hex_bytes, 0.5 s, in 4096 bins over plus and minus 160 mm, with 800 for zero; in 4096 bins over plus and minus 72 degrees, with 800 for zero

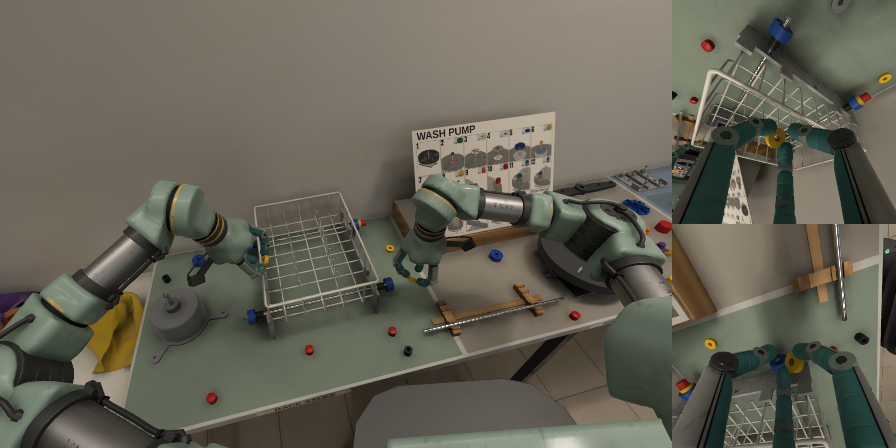R 175 601 457, -1 100 7, -57 5 -82, 22, tips 0 -18 146, 18 10 147, -17 9 146. L -179 525 442, 30 90 33, -95 25 18, 18, tips 0 14 145, 18 -8 145, -17 -8 145. Base. Camera 1571, -1 69 72, 100 2 0

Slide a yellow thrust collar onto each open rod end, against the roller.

70F7EE9A46647CAAE1F2D8008008007DB7F17F8800800800B97B53A1D8EC723781F9C800800800800800800800800800800800800
